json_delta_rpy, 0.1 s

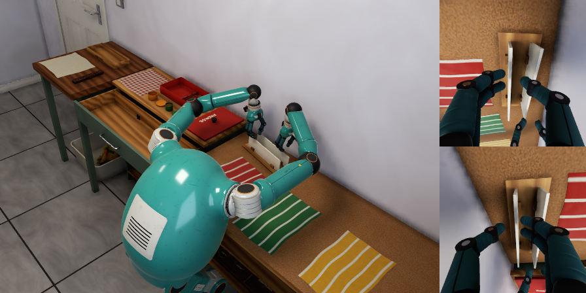R 630 -33 918, 12 11 -99, -97 23 -9, 25, tips 0 -22 145, 12 21 147, -12 21 147. L 608 130 916, 5 -16 -99, 97 -22 9, 24, tips 0 21 145, 12 -20 147, -12 -20 146. Base. Camera -734 -820 2082, 59 53 -61, 69 -72 5

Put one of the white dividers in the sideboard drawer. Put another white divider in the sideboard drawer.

{"right": {"position": {"x": 0.3, "y": 2.6, "z": -8.0}, "rotation": {"roll": 0.1, "pitch": 0.6, "yaw": -0.2}}, "left": {"position": {"x": -0.2, "y": -2.2, "z": -7.9}, "grip": 0.20}}
